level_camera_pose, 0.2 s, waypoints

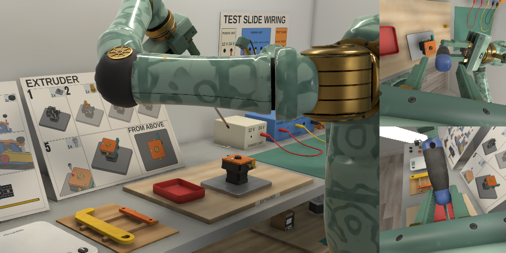R 56 214 1266, -78 37 -51, -60 -16 79, 26. L 4 145 1214, 48 72 51, 66 -67 33, 50. Base. Camera 450, 1 22 98, 100 -4 0
R514553567422537449440484579026 L501536554548572551566433533050 B500500500

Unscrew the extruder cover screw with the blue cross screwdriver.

R514553567422537449440484579000 L504541557548571551566432533050
